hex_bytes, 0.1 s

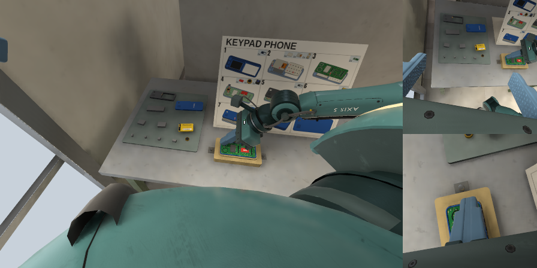R 75 440 314, -58 81 9, 16 0 99, 0. L -240 68 167, 27 68 68, 94 -3 -35, 110. Base. Head -25 52. Camera 487, 0 79 62, 100 0 0

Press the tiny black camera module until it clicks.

7FB7FF808800800800FF8800800800800800800000800800800800800
